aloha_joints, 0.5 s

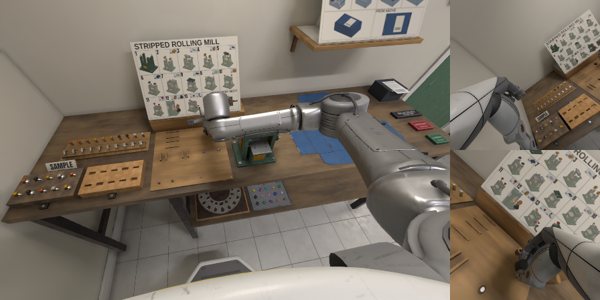R joints 66 37 -80 106 32 -74 83, 664 -24 66, 2 -3 -100, 99 15 2, 18, tips 16 32 134, 25 66 135, 7 66 135, -11 46 61. L joints 0 89 47 122 95 -98 32, 435 517 445, 0 0 -100, -100 0 0, 104, tips 9 10 133, 25 -112 135, 6 -113 135, -11 -113 131. Torso joints 715. Base. Head -9 51. Camera 130 -9 599, 61 -10 -78, -16 -99 0
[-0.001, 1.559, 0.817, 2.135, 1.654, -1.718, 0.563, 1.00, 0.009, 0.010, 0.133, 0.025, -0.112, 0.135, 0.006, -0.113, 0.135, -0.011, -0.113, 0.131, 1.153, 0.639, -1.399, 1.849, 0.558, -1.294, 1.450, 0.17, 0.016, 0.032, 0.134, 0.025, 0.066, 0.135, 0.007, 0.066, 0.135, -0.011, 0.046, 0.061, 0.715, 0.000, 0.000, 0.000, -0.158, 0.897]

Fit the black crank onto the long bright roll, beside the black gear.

[-0.002, 1.555, 0.817, 2.135, 1.651, -1.719, 0.559, 1.00, 0.009, 0.010, 0.133, 0.025, -0.112, 0.135, 0.006, -0.113, 0.135, -0.011, -0.113, 0.131, 1.014, 0.969, -1.185, 1.957, 0.750, -0.912, 1.412, 0.03, 0.018, 0.056, 0.125, 0.023, 0.053, 0.131, 0.006, 0.054, 0.130, -0.011, 0.047, 0.060, 0.716, 0.000, 0.000, 0.000, -0.157, 0.896]
